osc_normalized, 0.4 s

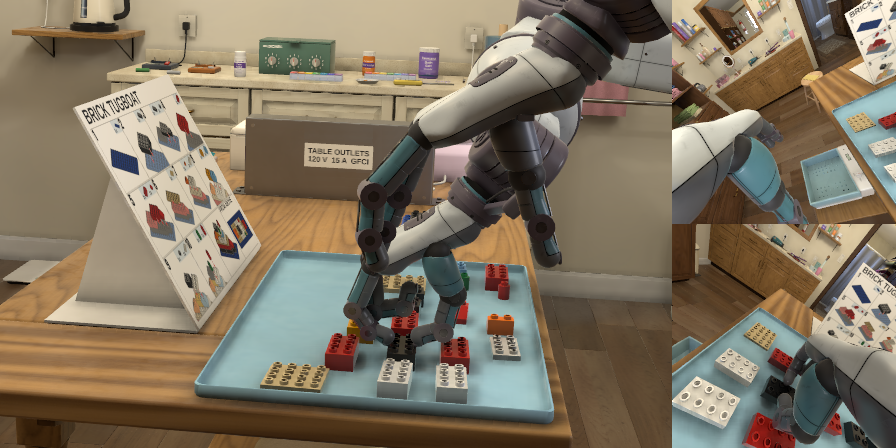R 683 252 23, 0 0 -100, 99 13 0, 6, tips 24 38 133, 26 76 135, 9 54 84. L 581 542 215, 0 0 -100, -94 -33 0, 119, tips 22 14 152, 30 -130 154, 6 -130 154. Base. Camera 458 1436 438, 24 -94 -23, -97 -26 4

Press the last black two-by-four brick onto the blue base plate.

[0.002, -0.055, 0.184, 0.000, 0.000, 0.000, 0.95, 0.000, 0.000, 0.000, 0.000, 0.000, 0.000, 0.000, 0.008, 0.002, 0.002, 0.001, -0.002, 0.000, 0.000, 0.000, -1.00, 0.000, 0.000, 0.000, 0.000, 0.000, 0.000, 0.000, 0.000, 0.000, 0.000, 0.000, 0.000]
